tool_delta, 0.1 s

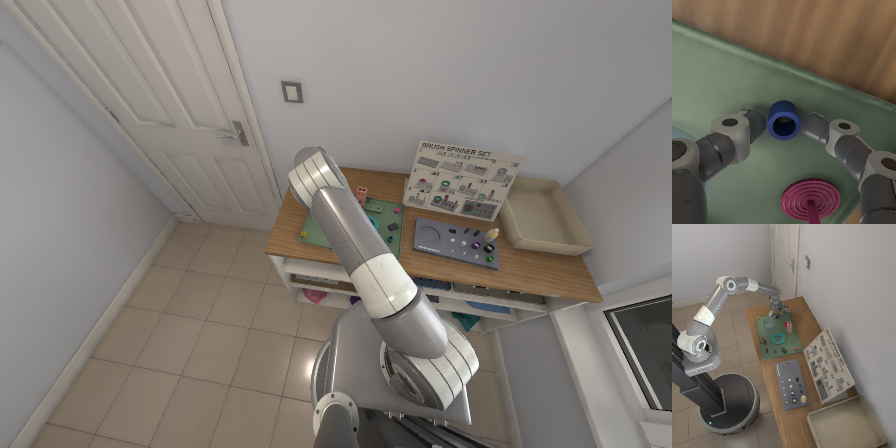R -78 830 667, -1 100 4, -8 -4 100, 28, tips 0 -27 176, 30 124 157, 0 24 178, -30 121 160. Base. Camera 1724, 0 83 56, 100 0 0

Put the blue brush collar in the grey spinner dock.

R500500501500500500482t500505500i500500500m500495500r500503497 B500500500
